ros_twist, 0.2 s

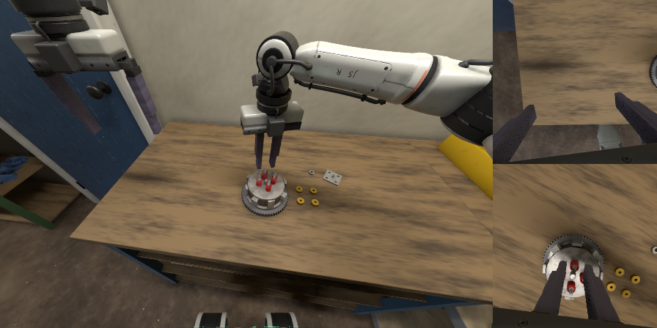R 477 -54 125, 0 0 -100, 17 -99 0, 28. L 462 270 252, 0 0 -100, 0 -100 0, 128. Base. Head 0 46. Camera 150 0 455, 70 0 -72, 0 -100 0

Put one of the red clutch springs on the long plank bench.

right_twist: {linear: {x: 0.003, y: -0.002, z: -0.128}, angular: {x: 0.00, y: 0.00, z: 0.00}}
right_gripper: {position: 0.028}
left_twist: {linear: {x: 0.000, y: 0.000, z: 0.000}, angular: {x: 0.00, y: 0.00, z: 0.00}}
left_gripper: {position: 0.128}
cmd_vel: {linear: {x: 0.000, y: 0.000}, angular: {z: 0.00}}
head: {pan: 0.00, tilt: 0.00}
